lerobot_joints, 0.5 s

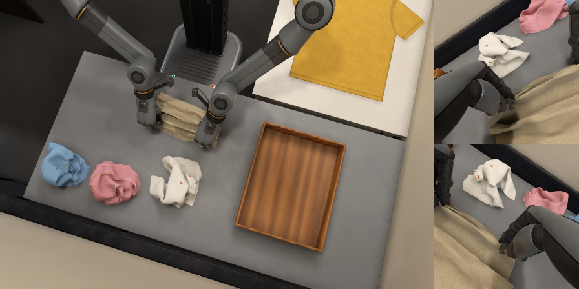R joints 49 24 -92 77 14 -46 100, 547 51 42, -6 17 -98, 100 7 -5, 0, tips 16 39 124, 24 52 125, 6 51 124, -13 48 121. L joints 39 57 -86 88 10 -26 95, 553 211 40, -5 -17 -98, -100 2 4, 0, tips 16 -39 124, 24 -52 125, 6 -51 125, -13 -48 121. Torso joints 820. Base. Camera 787 349 1165, -19 -6 -98, -30 95 0
{"right_j1.pos": 49.0, "right_j2.pos": 23.7, "right_j3.pos": -91.8, "right_j4.pos": 76.7, "right_j5.pos": 13.5, "right_j6.pos": -46.1, "right_j7.pos": 100.2, "right_grip.pos": 0, "right_thumb_x.pos": 16.0, "right_thumb_y.pos": 38.9, "right_thumb_z.pos": 123.9, "right_index_x.pos": 23.9, "right_index_y.pos": 51.9, "right_index_z.pos": 125.3, "right_middle_x.pos": 5.6, "right_middle_y.pos": 51.2, "right_middle_z.pos": 124.2, "right_ring_x.pos": -12.6, "right_ring_y.pos": 47.5, "right_ring_z.pos": 120.8, "left_j1.pos": 38.5, "left_j2.pos": 57.4, "left_j3.pos": -85.9, "left_j4.pos": 88.5, "left_j5.pos": 10.4, "left_j6.pos": -26.2, "left_j7.pos": 94.5, "left_grip.pos": 0, "left_thumb_x.pos": 16.3, "left_thumb_y.pos": -38.9, "left_thumb_z.pos": 124.3, "left_index_x.pos": 23.9, "left_index_y.pos": -52.1, "left_index_z.pos": 125.5, "left_middle_x.pos": 5.6, "left_middle_y.pos": -51.4, "left_middle_z.pos": 124.6, "left_ring_x.pos": -12.6, "left_ring_y.pos": -47.9, "left_ring_z.pos": 121.1, "t1.pos": 820.4, "forward.pos": 0.0, "left.pos": 0.0, "turn_left.pos": 0.0}

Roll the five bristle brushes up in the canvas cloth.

{"right_j1.pos": 50.5, "right_j2.pos": 25.7, "right_j3.pos": -91.1, "right_j4.pos": 82.6, "right_j5.pos": 21.9, "right_j6.pos": -50.0, "right_j7.pos": 96.3, "right_grip.pos": 0, "right_thumb_x.pos": 20.3, "right_thumb_y.pos": 68.6, "right_thumb_z.pos": 110.1, "right_index_x.pos": 22.9, "right_index_y.pos": 34.6, "right_index_z.pos": 117.7, "right_middle_x.pos": 5.6, "right_middle_y.pos": 43.6, "right_middle_z.pos": 120.3, "right_ring_x.pos": -12.7, "right_ring_y.pos": 47.6, "right_ring_z.pos": 120.8, "left_j1.pos": 43.3, "left_j2.pos": 61.3, "left_j3.pos": -90.5, "left_j4.pos": 95.1, "left_j5.pos": 20.3, "left_j6.pos": -28.9, "left_j7.pos": 90.7, "left_grip.pos": 0, "left_thumb_x.pos": 18.4, "left_thumb_y.pos": -55.4, "left_thumb_z.pos": 118.2, "left_index_x.pos": 22.9, "left_index_y.pos": -41.4, "left_index_z.pos": 121.4, "left_middle_x.pos": 5.6, "left_middle_y.pos": -47.6, "left_middle_z.pos": 123.1, "left_ring_x.pos": -13.1, "left_ring_y.pos": -47.7, "left_ring_z.pos": 121.1, "t1.pos": 820.4, "forward.pos": -0.1, "left.pos": 0.0, "turn_left.pos": 0.0}
